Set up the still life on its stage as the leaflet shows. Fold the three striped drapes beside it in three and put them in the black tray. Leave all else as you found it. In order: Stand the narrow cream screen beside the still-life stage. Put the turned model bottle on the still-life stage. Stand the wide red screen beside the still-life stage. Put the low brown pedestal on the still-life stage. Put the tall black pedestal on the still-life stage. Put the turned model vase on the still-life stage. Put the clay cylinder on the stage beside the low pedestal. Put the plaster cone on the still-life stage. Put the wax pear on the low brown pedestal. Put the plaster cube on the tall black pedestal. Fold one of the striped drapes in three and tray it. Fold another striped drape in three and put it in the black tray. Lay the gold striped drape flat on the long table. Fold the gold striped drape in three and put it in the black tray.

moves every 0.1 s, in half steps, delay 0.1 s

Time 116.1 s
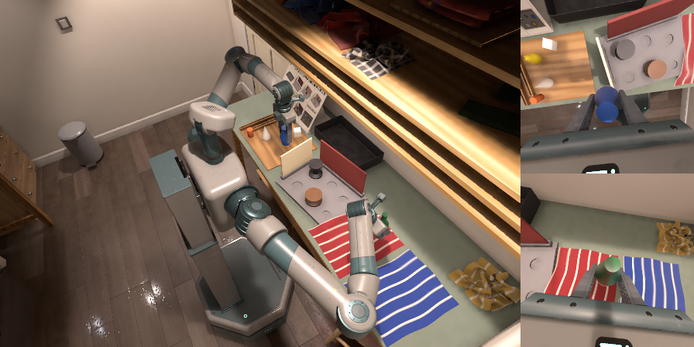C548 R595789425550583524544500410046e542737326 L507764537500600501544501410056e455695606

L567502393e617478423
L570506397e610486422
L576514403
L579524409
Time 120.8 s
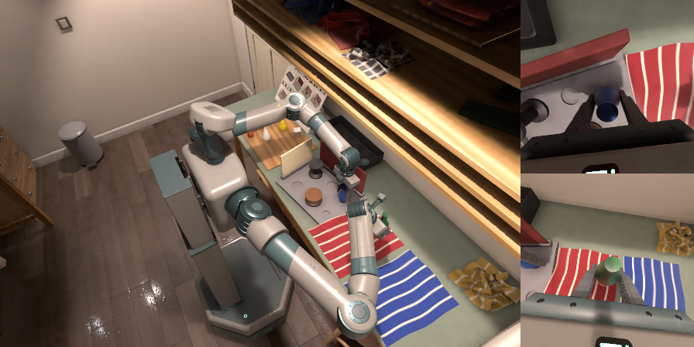C548 R595789425550583524544500410046e542737326 L569818487500600500544500410056e517727550

L497504501
L497506501
hold
L497498501
hold
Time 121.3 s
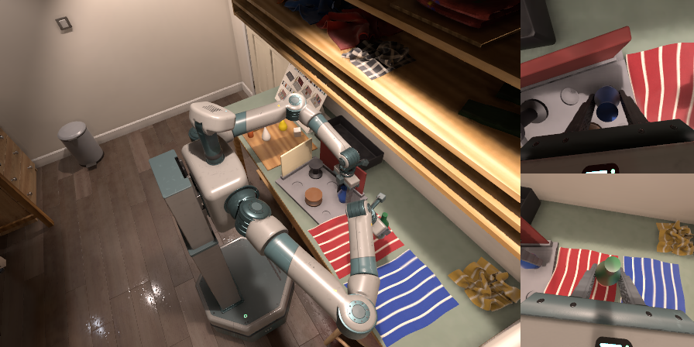C548 R595789425550583524544500410046e542737326 L569819487500600500544500410056e517728550

hold
hold
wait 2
L497498501500500500520
hold
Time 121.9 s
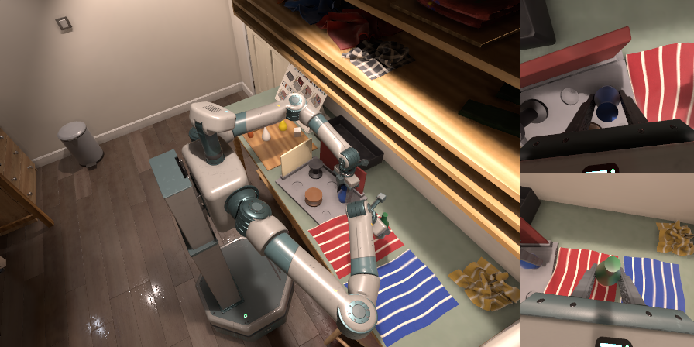C548 R595789425550583524544500410046e542737326 L569819487500600500544500410056e517728550

hold
hold
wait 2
L497488501
L497476501
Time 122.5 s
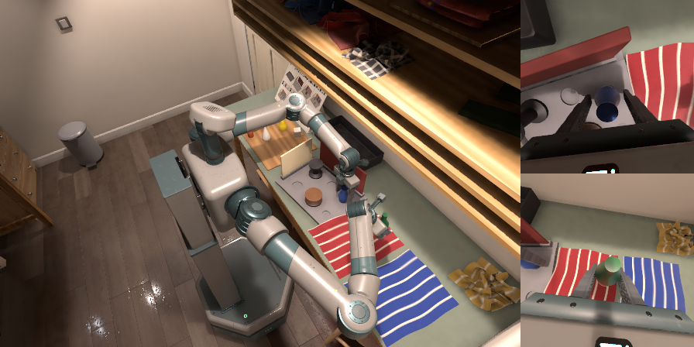C548 R595789425550583524544500410046e542737326 L569819487500600500544500410076e517728550

L497454501
L497436501
L497412501
L495392502e493438505
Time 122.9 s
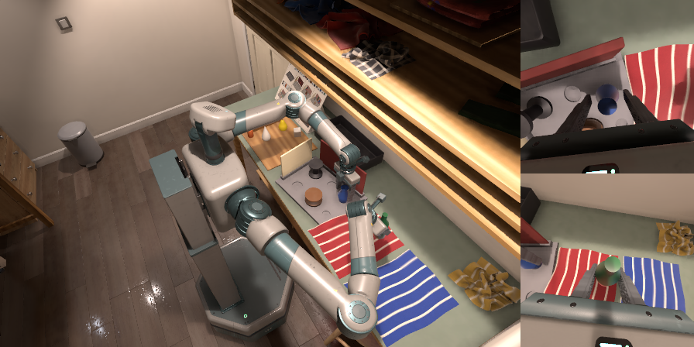C548 R595789425550583524544500410046e542737326 L569812487500600500544500410076e516725551

L485378506e486426513
L472374514e477418524
L444390530
L417410545
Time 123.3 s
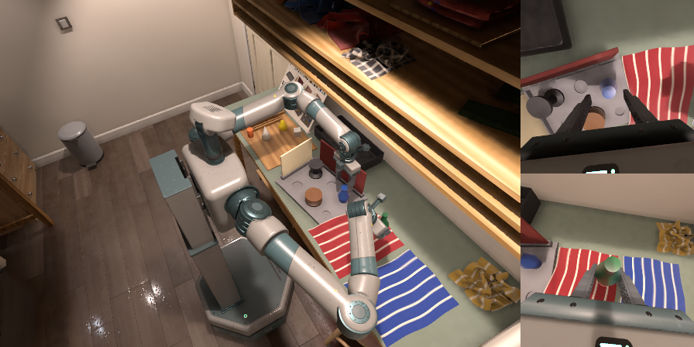C548 R595789425550583525544500410046e542737326 L567794488500600500544500410076e514714553

L399430558
L388442565
L384446568
L382448567500500500497
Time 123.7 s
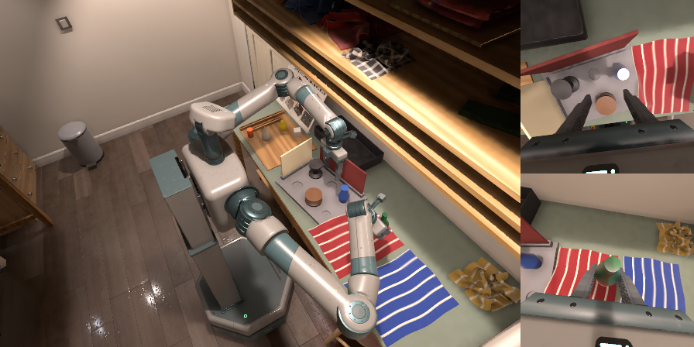C548 R595789425550583525544500410046e542737326 L553783497501600500544500410076e506704565

L383452569499500502497e421464587
L384454572e415464585
L386462580
L391470588
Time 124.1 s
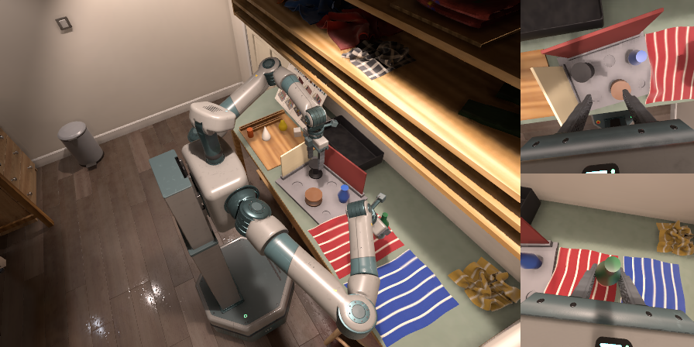C548 R595789425550583525544500410046e542737326 L535775508501600500544499410073e494698580

L397480598
L404488605
L408494611
L411498613e374516581
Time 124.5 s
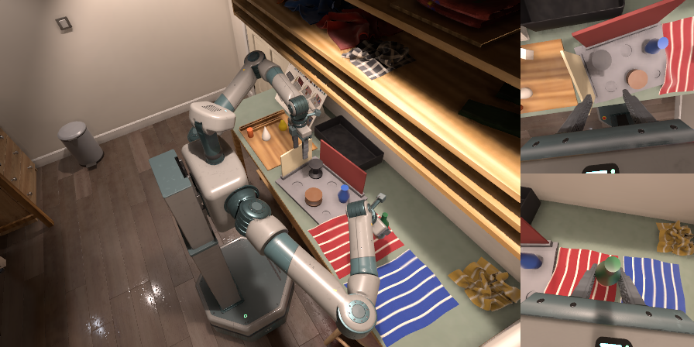C548 R595789425550583525544500410046e542736326 L520772523501600499544499410073e478696594

L411500613
L413500614
L413500614
L413500614502500501497
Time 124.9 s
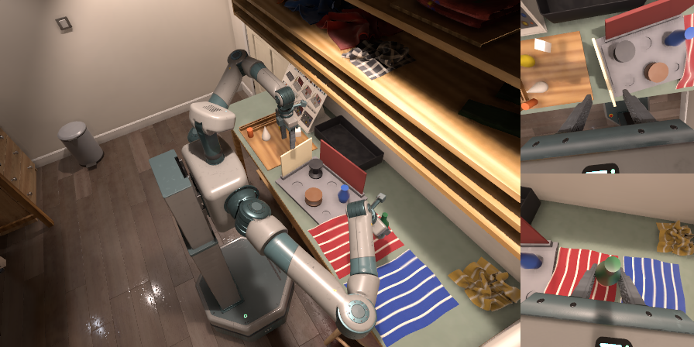C548 R595789425550583525544500410046e542737326 L507772541501600499544499410073e457699607

L413500614502500501497
L413500614e348536538
L413500614e349538528
L414504612e349544520
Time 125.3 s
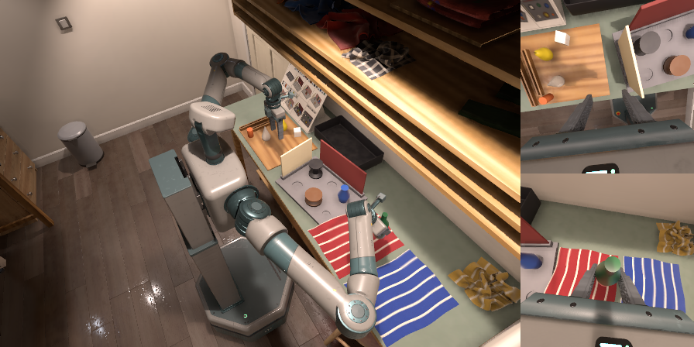C548 R595789425550583525544500410046e542737326 L494772559501600499544499410070e433705615

L416508613e353550512
L416516613e357550502
L418524612
L419532611502500501497
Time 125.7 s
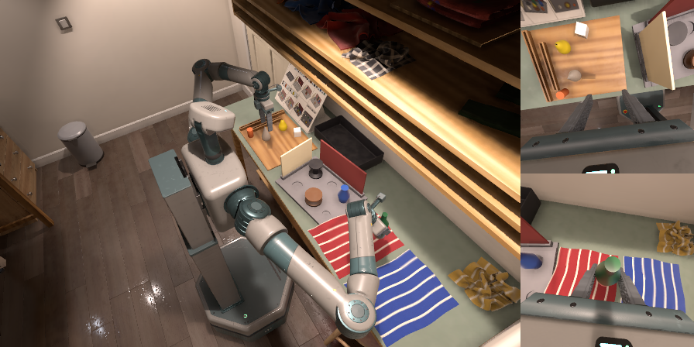C548 R595789425550583525544500410046e542737326 L481774576501600499544499410070e409712618

L423542608
L426550607
L427558606
L429562605
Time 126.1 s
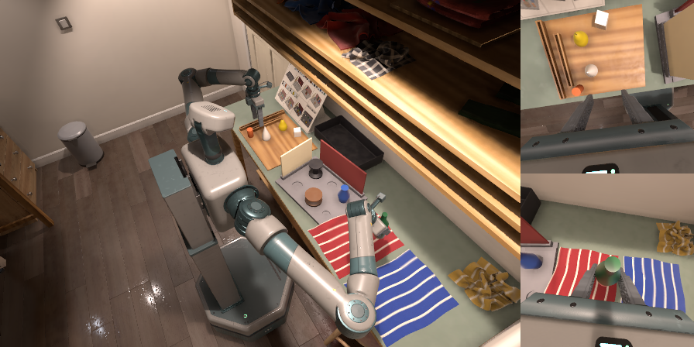C548 R595789425550583524544500410046e542737326 L469780594501600499544499410067e389721616

L430566603
L432570600502500501497
L440584590
L451598575
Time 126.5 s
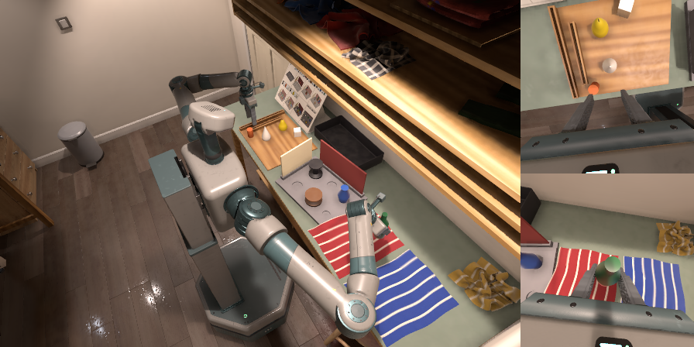C548 R595789425550583524544500410046e542737326 L459791610500600499544499410064e375728611

L464612551
L479616529
L490608513
L495592504
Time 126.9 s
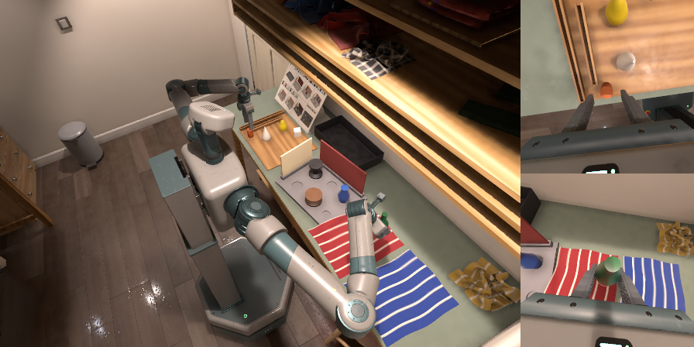C548 R595789425550583524544500410046e542737326 L454808618500600499544499410064e370730609

L498570499
L499548497
L499528497
hold
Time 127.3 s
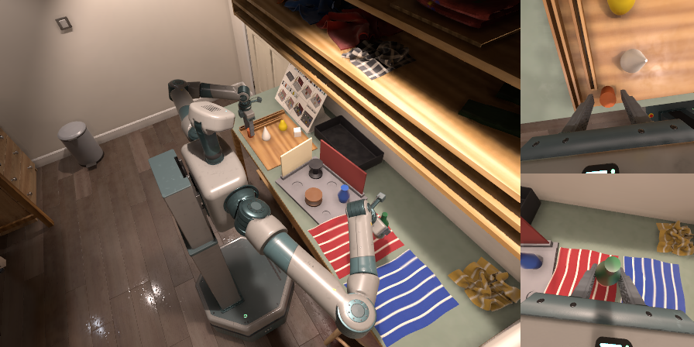C548 R595789425550583524544500410046e542737326 L453820619500600499544500410064e371731610

hold
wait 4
L501498498
hold
hold
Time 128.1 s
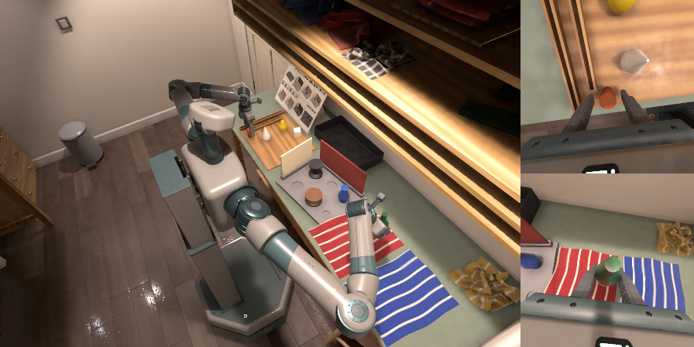C548 R595789425550583524544500410046e542737326 L454821618500600500544500410064e372731610

hold
hold
R494496503
R491494508
R483490518
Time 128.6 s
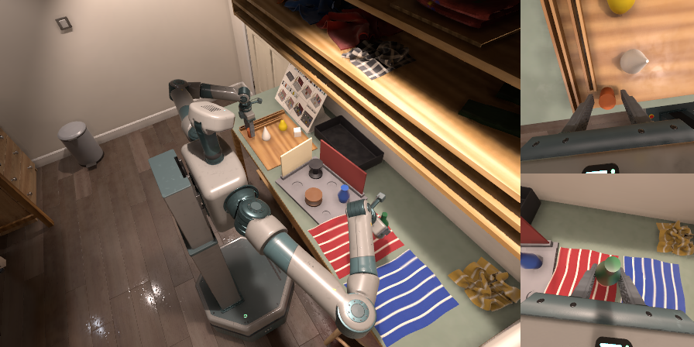C548 R595789425550583524544500410046e542737326 L454821618500600500544500410064e372731610

R478488527
R469484538
R462480547
R453476559
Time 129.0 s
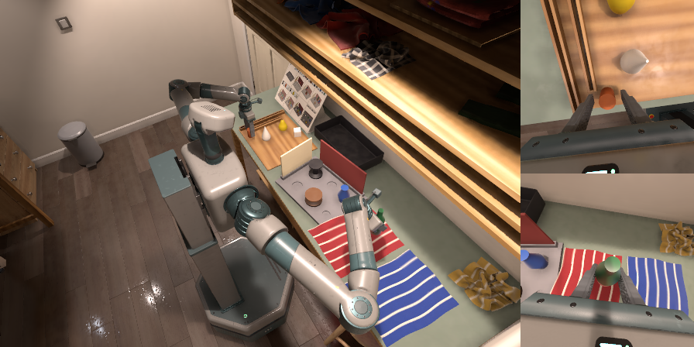C548 R592787430550583524544500410046e545738329 L454821618500600500544500410064e372731610

R446474568
R442472575
R439472580
R449476575
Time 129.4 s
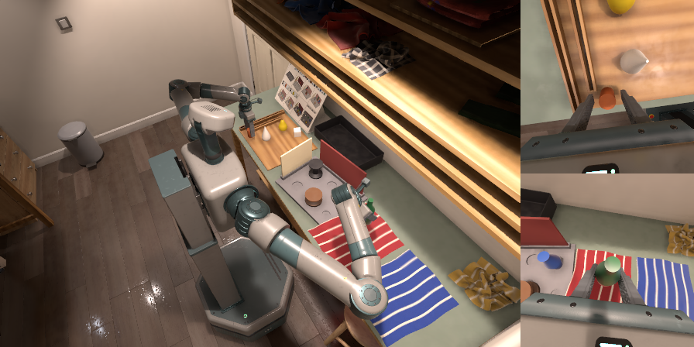C548 R584784440550583524544500410046e554741338 L454821618500600500544500410064e372731610

R463484553
hold
hold
hold
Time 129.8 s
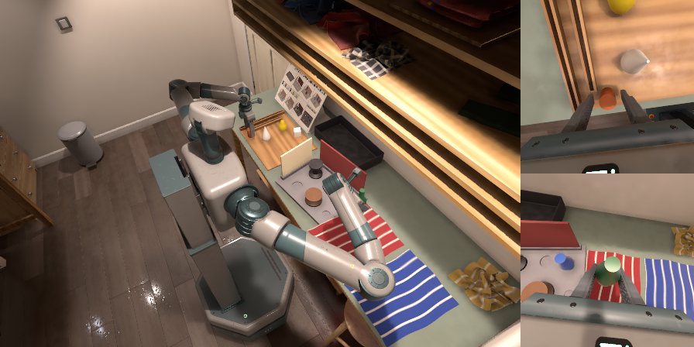C548 R578781449550583524544500410046e563743351 L454821619500600500544500410064e372731610

hold
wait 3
R499498497
R500498496
hold
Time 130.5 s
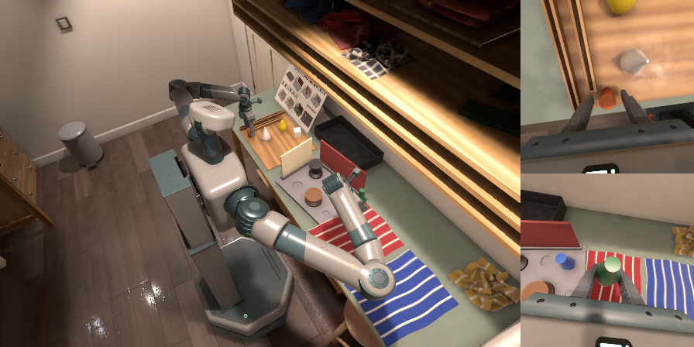C548 R578781449550583524544500410046e563743351 L454821618500600500544500410064e372731610

hold
hold
R501498503e503494506
R501496510
R506494522
